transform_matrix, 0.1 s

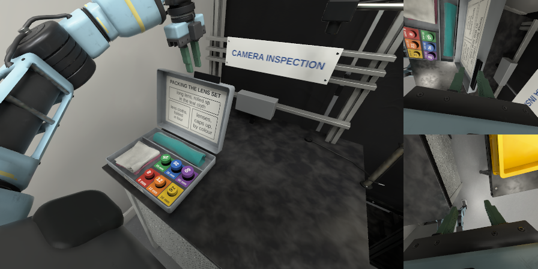R 444 -325 174, 0 0 -100, 1 -100 0, 61. L 620 389 334, 20 -8 -98, 98 -3 20, 29. Base. Head 36 38. Camera 197 51 484, 64 46 -62, 59 -81 0
right matrix: 1.000 0.006 -0.003 0.444 0.006 -1.000 0.002 -0.325 -0.003 -0.002 -1.000 0.174; gripper: 0.061
left matrix: 0.049 0.979 0.200 0.620 0.996 -0.034 -0.080 0.389 -0.072 0.203 -0.976 0.334; gripper: 0.029
base: 0.000 0.000 0.000
head: 0.629 0.663

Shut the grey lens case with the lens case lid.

right matrix: 1.000 0.005 -0.003 0.444 0.005 -1.000 0.002 -0.324 -0.003 -0.002 -1.000 0.174
left matrix: 0.021 0.984 0.178 0.641 0.997 -0.009 -0.071 0.387 -0.069 0.179 -0.981 0.333
